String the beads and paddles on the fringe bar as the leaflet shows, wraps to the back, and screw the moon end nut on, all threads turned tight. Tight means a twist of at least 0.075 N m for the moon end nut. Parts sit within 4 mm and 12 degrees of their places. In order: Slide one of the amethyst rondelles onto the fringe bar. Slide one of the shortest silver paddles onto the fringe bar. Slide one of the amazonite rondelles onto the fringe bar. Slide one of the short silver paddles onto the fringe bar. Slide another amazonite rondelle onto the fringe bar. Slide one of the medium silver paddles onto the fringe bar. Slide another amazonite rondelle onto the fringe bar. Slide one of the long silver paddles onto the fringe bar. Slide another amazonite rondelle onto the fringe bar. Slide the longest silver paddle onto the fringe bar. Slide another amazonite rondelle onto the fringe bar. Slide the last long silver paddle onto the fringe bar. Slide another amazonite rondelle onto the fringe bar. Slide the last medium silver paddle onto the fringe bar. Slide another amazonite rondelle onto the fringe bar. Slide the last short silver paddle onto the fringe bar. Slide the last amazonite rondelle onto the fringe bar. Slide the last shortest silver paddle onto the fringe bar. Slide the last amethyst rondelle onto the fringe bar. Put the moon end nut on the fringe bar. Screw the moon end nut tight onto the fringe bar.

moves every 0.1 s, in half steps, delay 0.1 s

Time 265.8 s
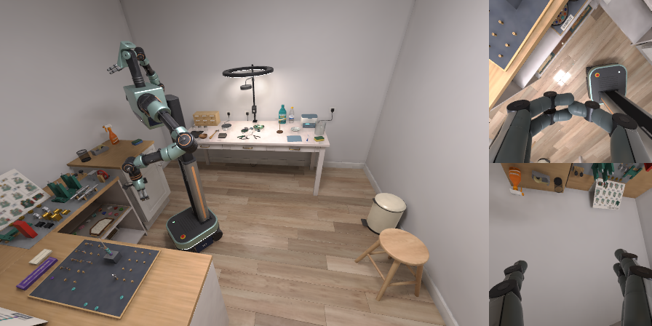C533 R254536664409539488510494401126t500425646i512574647m488574647e304582710 L338692470500600499456500590000t500506629i512496631m488495630e414616490

B489495501
hold
hold
hold
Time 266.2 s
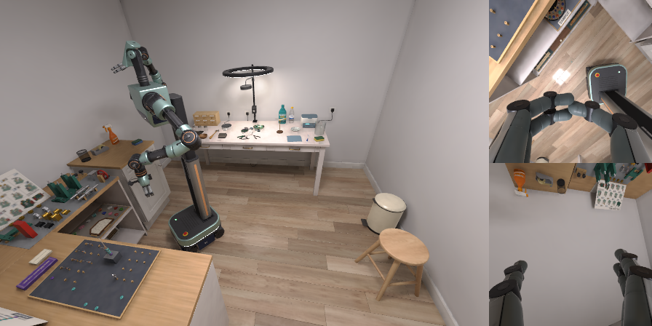C533 R257536671409539488511495401126t500425646i512574647m488574647e307582715 L342692477500600499456500590000t500506629i512496631m488495630e417617496

hold
hold
hold
hold
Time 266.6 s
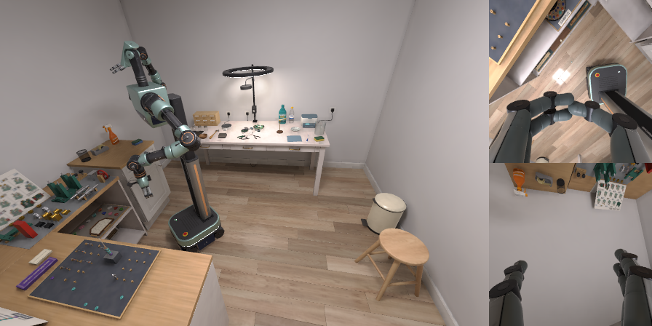C533 R256536669409539488510495401126t500425646i512574647m488574647e307582715 L341692476500600500456500590000t500506629i512496631m488495630e417616496

hold
hold
hold
hold
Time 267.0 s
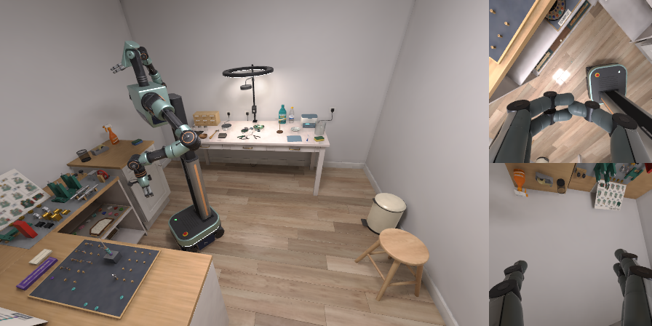C533 R257536670409539488510495401126t500425646i512574647m488574647e307582715 L342692477500600500456500590000t500506629i512496631m488495630e417616496

R501504502e500504500 L500504500
R501512502e500512500 L501510502e500512500
R499520503e500520500 L500518500e499518498
R498524501e502526499 L500524500e501524497
